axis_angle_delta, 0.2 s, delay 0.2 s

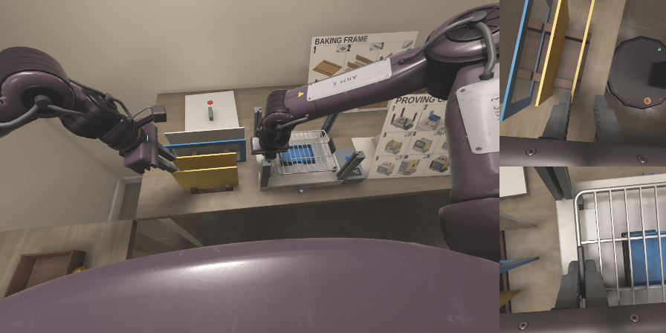R 513 -102 91, 35 -1 -94, -1 -100 1, 6. L 410 170 235, 6 -33 -94, -99 -14 -1, 25. Base. Head -6 60. Camera 123 -6 687, 49 -5 -87, -10 -100 0

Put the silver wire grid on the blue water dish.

right position: 0.0 0.0 -0.3; rotation: -0.99 -0.10 0.05 0.3; gripper: 0.0
left position: 0.0 0.0 0.0
base: 0.0 0.0 0.0
